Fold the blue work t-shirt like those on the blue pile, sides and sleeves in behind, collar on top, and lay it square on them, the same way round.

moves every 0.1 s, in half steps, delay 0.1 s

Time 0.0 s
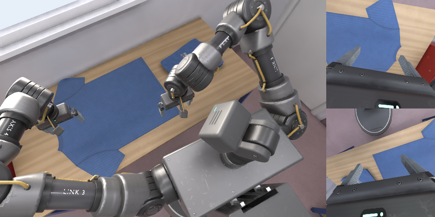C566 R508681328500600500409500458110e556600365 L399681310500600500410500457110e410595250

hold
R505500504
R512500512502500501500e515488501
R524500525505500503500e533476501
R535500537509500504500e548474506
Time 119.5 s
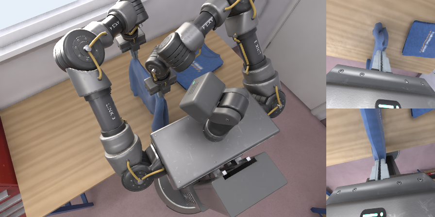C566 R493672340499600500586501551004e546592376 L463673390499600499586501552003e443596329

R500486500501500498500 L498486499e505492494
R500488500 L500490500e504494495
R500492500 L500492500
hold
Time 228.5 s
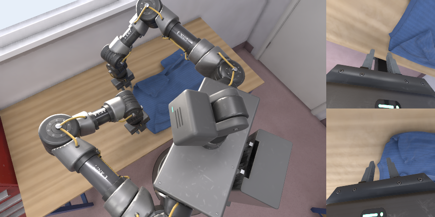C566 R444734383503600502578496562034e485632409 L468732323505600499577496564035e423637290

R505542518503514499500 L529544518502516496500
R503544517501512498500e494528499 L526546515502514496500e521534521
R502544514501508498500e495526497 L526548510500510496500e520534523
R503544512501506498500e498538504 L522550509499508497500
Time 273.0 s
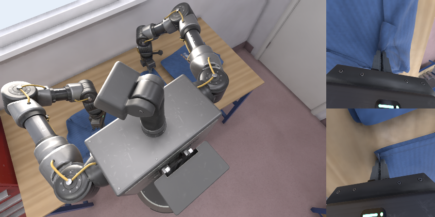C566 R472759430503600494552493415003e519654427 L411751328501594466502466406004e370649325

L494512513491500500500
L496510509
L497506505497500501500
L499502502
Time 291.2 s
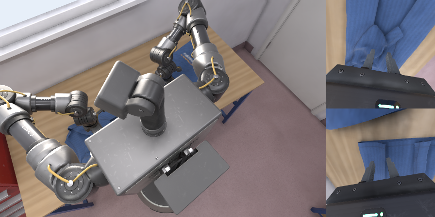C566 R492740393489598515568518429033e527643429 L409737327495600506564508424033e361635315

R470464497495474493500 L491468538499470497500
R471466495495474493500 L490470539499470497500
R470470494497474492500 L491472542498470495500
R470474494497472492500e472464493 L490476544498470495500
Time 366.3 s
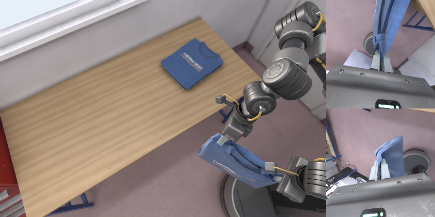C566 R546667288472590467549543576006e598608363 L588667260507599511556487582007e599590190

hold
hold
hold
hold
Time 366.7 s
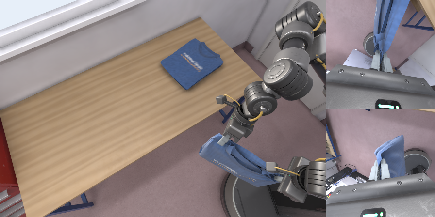C566 R546667288473590467549543576006e599608362 L588667260508599511556487582007e600590190

hold
hold
hold
hold
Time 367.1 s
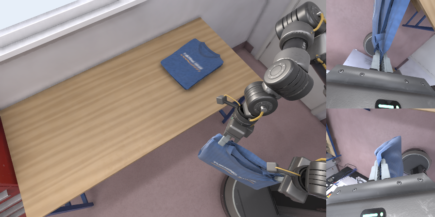C566 R546667288472590467549543576006e599608362 L589667260507599511555487582007e600590190

hold
hold
hold
hold
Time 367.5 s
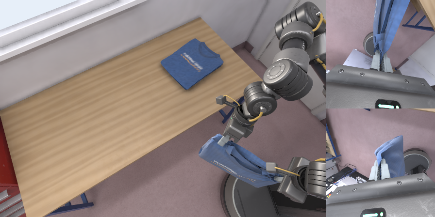C566 R546667288472590467549543576006e599608362 L589667260507599511555487582007e600590190

R500500500 L500500500
hold
hold
hold
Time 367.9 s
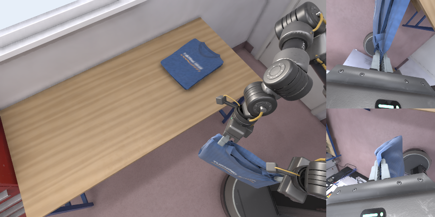C566 R546667288472590467549543576006e599608362 L589667260507599511555487582007e600590190

hold
B500500499
hold
R499498497 L499500497 B500500497
R498498495 L500498496 B500500496
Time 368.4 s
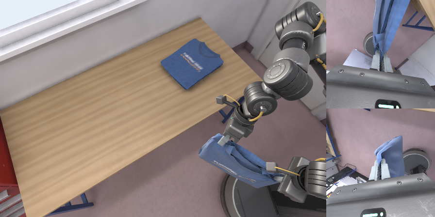C566 R546667288472590467549543576006e599608363 L589667260507599511556487582007e600590190

R499498493500498500500 L500498496500498500500 B500500495
R497500492 L501498494 B500500494
R498500490 L499500493500498500500 B500500492
R497500488500498500500 L498500490500496500500 B500500491
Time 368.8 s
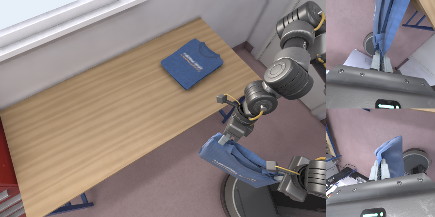C566 R546667289472590467550543576006e600607363 L589667260507599511556487582007e599590191

R496498485500496500500 L498500490 B500500490
R493498483499494502500 L499500488500496500500 B500500490
R492498480 L498500486500496500500 B500500489
R491500478500496500500 L497498483500494500500 B500500487
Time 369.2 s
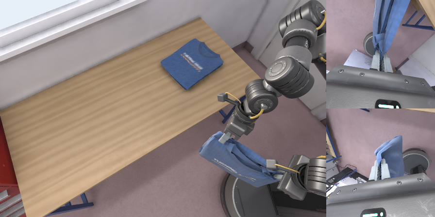C566 R547667290472590467550543575006e602607363 L589667261507599511557487581007e597590191

R490500475500494500500 L497498483500494500500 B500500485
R491500473500494500500 L495500482500494500500 B500500485
R489498472500494500500 L495500482500494500500 B500500484
R489498468500494500500 L494498479498494499500 B500500483
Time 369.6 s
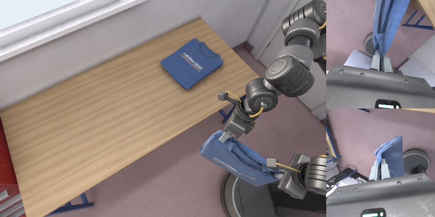C566 R547667291472590468551543575006e604606363 L589667262507599511557487581007e594590191

R487498467499492502500 L496498476498492499500 B500500482
R486500464499492502500 L494500475500492500500 B500500481
R486500464500492500500 L493500474500492500500 B500500481
R486500460502492501500 L493500472500492500500 B500500480
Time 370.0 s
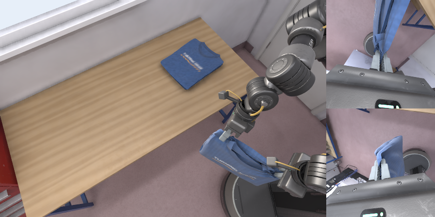C566 R548667292471590467551543574006e606605363 L589667263507599511558487581007e591590192

R483498458502492501500e476486466 L492498471500490500500 B500500479
R483498458499492502500 L492498470500490500500 B500500478
R483498456499490502500 L492498470500490500500 B500500478
R483498456500490500500 L492500470500490500500 B500500477
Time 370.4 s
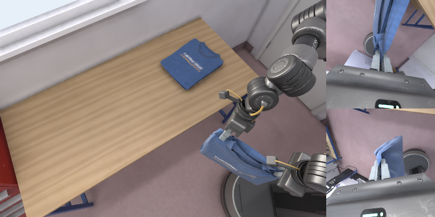C566 R548667293471590468552543574006e610603361 L589667263507599511558487580007e585591192

R482500454500490500500 L492500470498490499500 B500500476
R481500453500490500500 L492500467498490499500 B500500476
R482500451499490502500 L492500465500490500500 B500500476
R480498450500490500500 L491500464500490500500 B500500476
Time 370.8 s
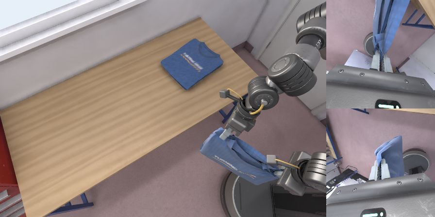C566 R548667294471590468552543574006e613602359 L590667263508599510559487580007e580591193

R481498448500488500500 L491500464500490500500 B500500475
R479498447500488500500 L491498464500488500500 B500500475
R479500447499488502500e473492460 L491498464500488500500 B500500474
R478500449499490502500 L491498464500488500500 B500500475
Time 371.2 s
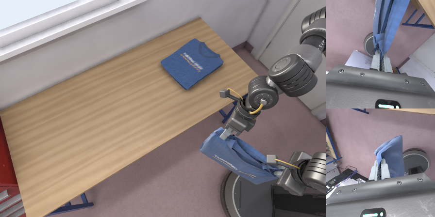C566 R548667294471590468552542574006e615602357 L590667263507599511559487580007e576591194

R480498450499490502500 L491500464498488499500 B500500475
R479498447500488500500 L491500464499488497500 B500500475
R479500447500488500500 L491500464501490498500 B500500475
R479500447500488500500 L489498463500490500500 B500500475
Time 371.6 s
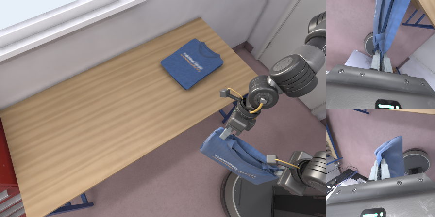C566 R548667294471590468552543574006e619601353 L590667264508599511559487580007e570592195

R479500447499490502500 L490498462500488500500 B500500475
R479498447499490502500 L492500463500488500500e496496462 B500500476
R481498448500488500500 L492500465500488500500 B500500475
R481498448500488500500 L492500465498490499500 B500500476
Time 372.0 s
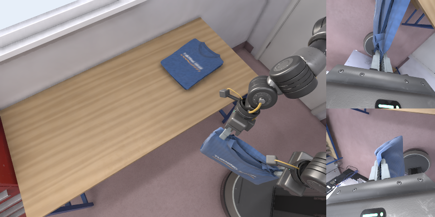C566 R548667294471590468552543574006e621601351 L590667263508599511559486580007e566592196

R481500448500490500500 L491498464498490499500 B500500476
R479500447499490502500 L490498466500488500500 B500500477
R480498450499490502500 L490500466500488500500 B500500478
R482498451500490500500 L492500467500488500500 B500500479
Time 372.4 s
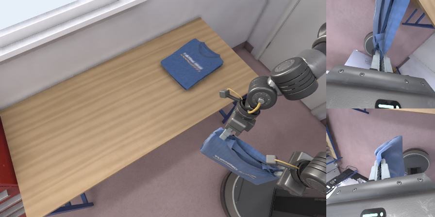C566 R548667293471590468552543574006e624602346 L590667263508599511558486580007e561593197

R482498454502490501500 L492500467500490500500 B500500479
R482500455502490501500 L493498468500490500500 B500500479
R483500458499490502500 L492498470500490500500 B500500480
R483500458500490500500 L492500470498492499500 B500500481
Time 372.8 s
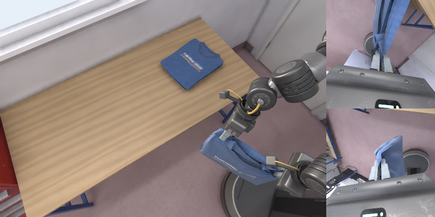C566 R548667293471590468552542574006e626602342 L589667263508599511558486580007e557593199

R483500458500490500500 L492500471498492499500 B500500482
R484500459500492500500 L493500472500492500500 B500500483
R484500459499492502500 L493498472500490500500 B500500484
R487498463499492502500 L494498475500492500500 B500500485
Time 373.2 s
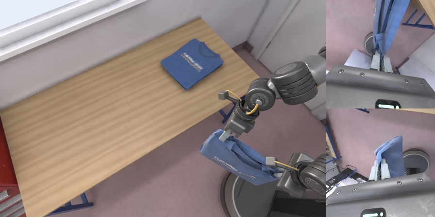C566 R547667292472590468551542575006e626602339 L589667262508599511558486580007e554594199

R487498467500492500500 L495498478500492500500 B500500486
R488498470500492500500 L495500478500494500500 B500500486
R488500470500494500500 L494500479498494499500 B500500488
R490500471499494502500 L494500479498494499500 B500500489
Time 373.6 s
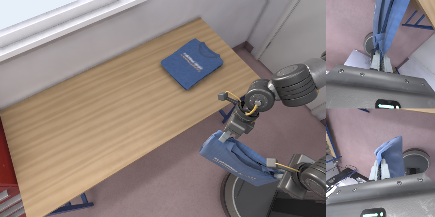C566 R547667291472590468550543575006e628603334 L589667262508599511558486581007e551594200

R489500472500494500500 L496500480500494500500 B500500490
R491498478 L497500483500494500500 B500500491
R493498479500496500500 L498498486500494500500 B500500492
R494498479499496502500 L497498488 B500500493
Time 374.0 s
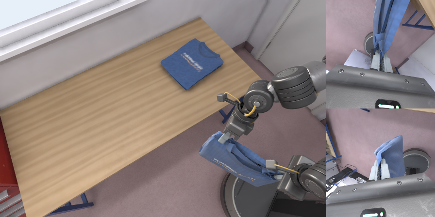C566 R546667290472590467550542575006e628603331 L589667261508599511557486581007e550595200

R493500483499496502500 L497500488500496500500 B500500495
R494500486500496500500 L498500490500496500500 B500500496
R495500487 L498500490
R496498489 L499498493500498500500
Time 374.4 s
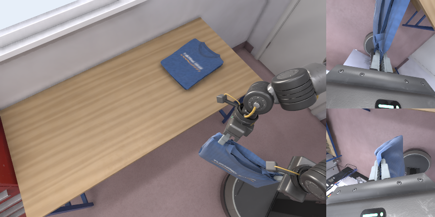C566 R546667289472590467549543576006e628604330 L589667260508599511556486582007e549595200

R499498493502498501500 L500498496500498500500
R500498496 L501498498
R499500497 L499500497
hold
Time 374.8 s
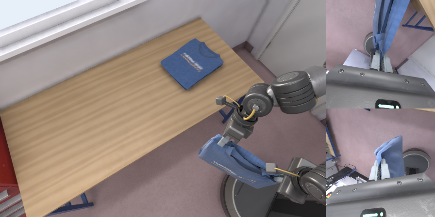C566 R546667287473590467549542577006e628603328 L588667259508599511555486582007e549595199

hold
hold
hold
hold
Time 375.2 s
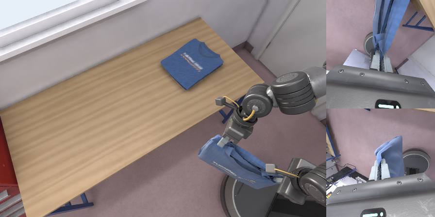C566 R545667287473590467548542577006e627604328 L588667259508599511555486582007e549595198

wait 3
B501500499
B507500496
B515500492
B523500488
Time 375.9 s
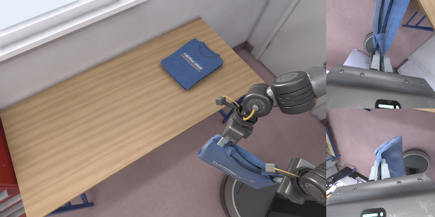C566 R545666289472590468549542576006e626604330 L587667260507599512556486582007e546595202

B531500483
B539499478
B546499474
B552499473
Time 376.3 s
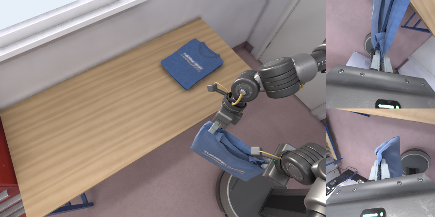C566 R538667302471591469552542574006e621604339 L579667272508599511560486579007e536595214

B557498470
R501500503 L499500502 B562498466
B566498466
B569498464
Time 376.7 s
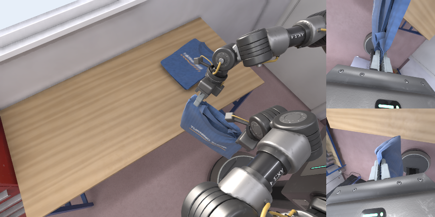C566 R524667334468590472560542568006e610604365 L562667300509599510567486573007e511595251

L501500503 B571497461
B572497461
B573497462
B571498463
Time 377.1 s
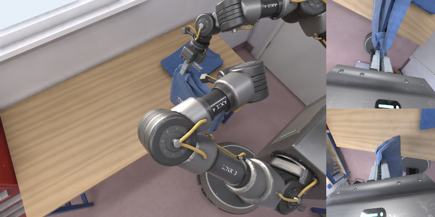C566 R515667367465590476566542562006e604603386 L549667329510599509574486566007e495595281

B570498463
B565498465
B563498465
B558498469
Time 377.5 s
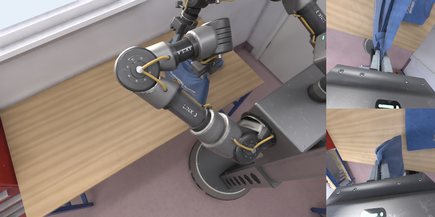C566 R507667408463590480573542553006e598603419 L536667366511599508582486556007e476595329

B552498473
B545499476
B538499480
R502496492 B531499483
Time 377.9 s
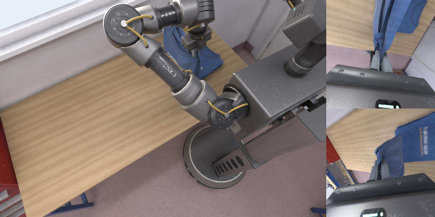C566 R505667436461590483577542547006e596604437 L530667392512599506586486549007e468595357

R501496494 B523499488
L503498495 B516499493
B508499497
R500498496
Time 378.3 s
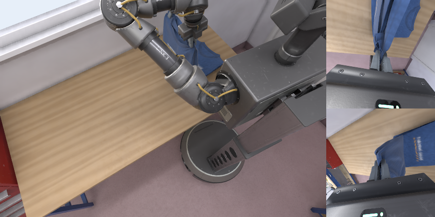C566 R504667447460590484579542544006e596604444 L528667402512599506588487546007e465595367

hold
hold
hold
hold
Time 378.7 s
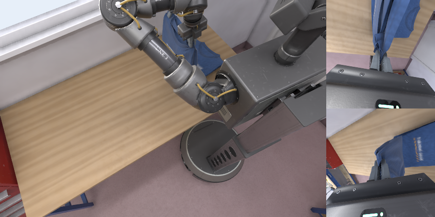C566 R504667446460590484579542545006e595604443 L528667401512599507587486547007e465595367

hold
hold
hold
B500500500
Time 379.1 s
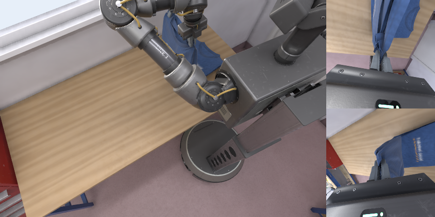C566 R504667447460590484579542544006e596604443 L528667402512599506588486546007e465595367

hold
hold
hold
hold
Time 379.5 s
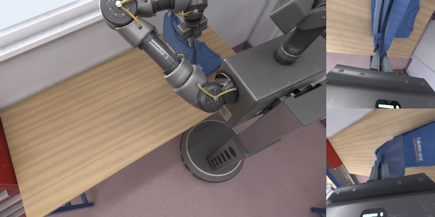C566 R504667447460590484579542544006e596604443 L528667402512599506588486546007e465595367

hold
hold
hold
hold
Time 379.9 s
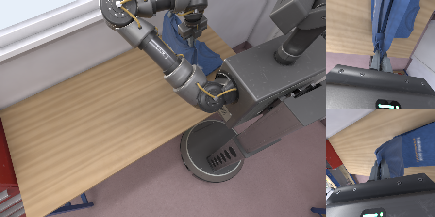C566 R504667447460590484579542545006e596604443 L528667402512599506588486546007e465595367

hold
hold
hold
hold
hold
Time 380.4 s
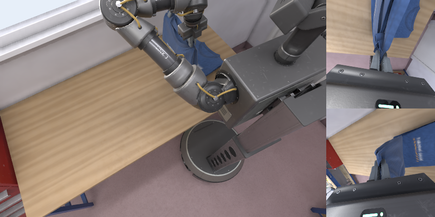C566 R504667447460590484579542545006e596604443 L528667402512599506588486546007e465595367

hold
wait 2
R497500496 L499500497
R491500491501498503500 L495500496499498502500e503488490
R483500485500496504500 L491500491496496503500e503482484
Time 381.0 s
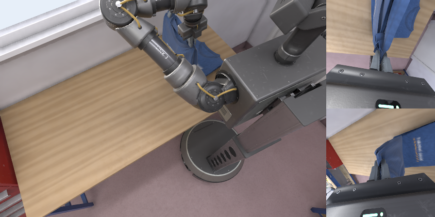C566 R504667446460590484579542545006e595604443 L528667401512599506588486546007e465595367

R477500480500494504500 L486500487496494505500e505480480
R470500474501492507500 L485502481496492505500e501488485
R466502470501492507500 L483502481493492505500e499492488
R464504469500490509500 L483504481493490505500e501490489
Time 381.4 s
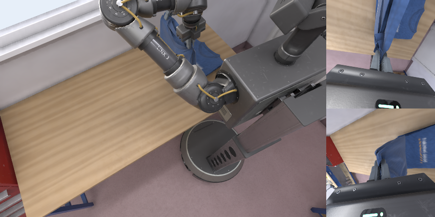C566 R498667442457589483575545549006e592605441 L525668398509600504585491551007e465592363

R467506473502490510500 L482506482493490505500e503488488
R471506477502490510500 L485506486493490505500e507484490
R475508479502490510500 L487508485492490507500e510486494
R478510481500490509500 L489508486492490507500e511490501
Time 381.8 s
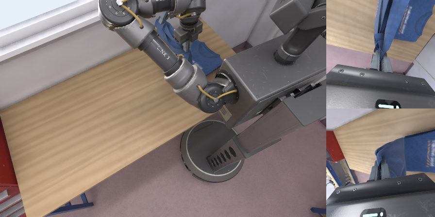C566 R493669437454587481569549554006e589607440 L522669396505600500582496557007e466590362

R483510485500490509500 L490510488492490507500
R487510489502490510500 L493510492493490505500
R493514492501492507500 L494514495495490506500
R495520496499494506500 L497520496495494506500
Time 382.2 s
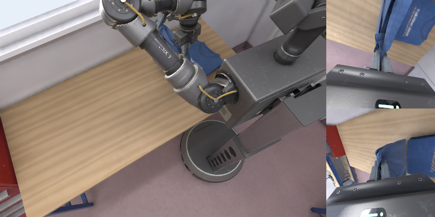C566 R489671434450584478562552559006e588610441 L520671393501600495578503563007e468589363

R497526496 L497526496495498506500
R498528499 L499528497
R498528499499500502500 L499528497498500504500
R498522499 L499522497
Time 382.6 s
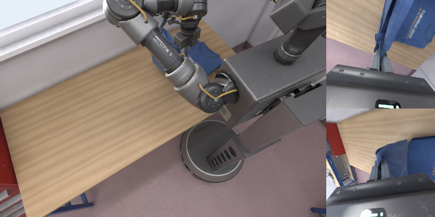C566 R489676434449583477560553559006e588613443 L520676393498600493577506564007e469591367

R500514500 L500514500499500502500
R502506501 L502506501
hold
hold
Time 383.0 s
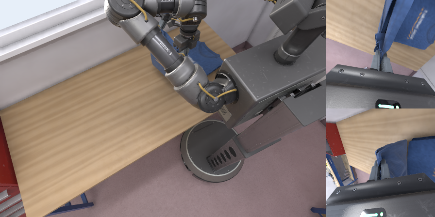C566 R488679434449583476560554559006e588615444 L520679393497600492577507564007e469592369

hold
hold
hold
hold
hold
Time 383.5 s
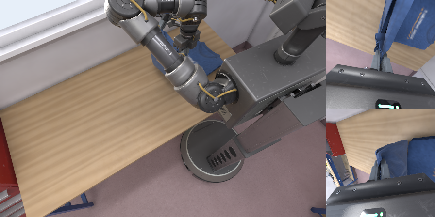C566 R489679434449583477560554559006e588615444 L520679393497600492577507564007e469592369

hold
hold
R504500502 L502500501499500502500
R505500504499500502500 L505500503
R510500507 L510500507
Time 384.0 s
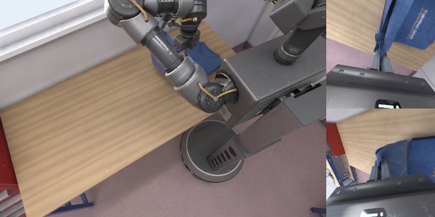C566 R489679434449583477560554559006e589615444 L520679393497600492577508564007e470592370

R514502511 L514502511499500502500
R520502514501500503500 L520504514498500504500
R523504518 L523506518499500506500
R527508522498500504500 L527508522499500506500
